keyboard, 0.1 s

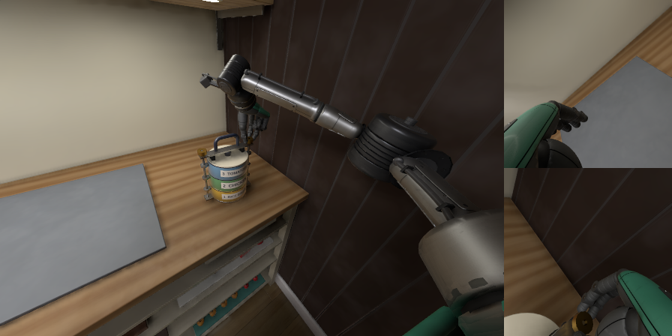R 5 261 525, 0 100 0, 52 0 86, 21, tips 15 27 124, 24 62 125, 7 63 125, -10 41 57, -21 41 52. L -438 149 117, 0 100 0, 52 0 -85, 96, tips 15 12 123, 21 -106 124, 4 -106 125, -13 -107 122, -28 -104 102. Base. Camera 462, 3 59 81, 100 -5 0

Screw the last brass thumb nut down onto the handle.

R> x15 thumb 0 -2 0 index 0 2 1 middle 1 1 0
